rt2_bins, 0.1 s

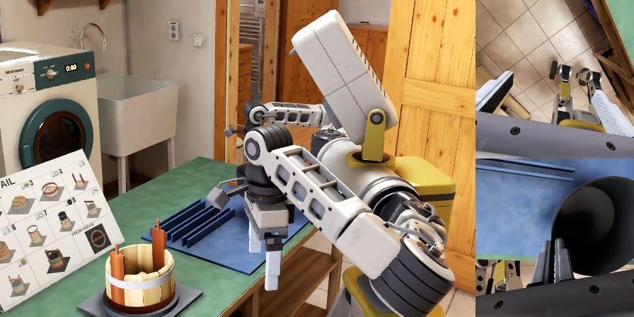R 177 -490 1004, -4 -9 -99, -38 -92 10, 4. L 330 248 1151, 0 0 -100, 0 -100 0, 110. Base. Camera 537 1050 1638, -18 -92 -34, -98 19 2

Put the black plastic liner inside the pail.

0 141 145 135 129 128 145 255 128 128 128 128 128 128 0 128 128 128
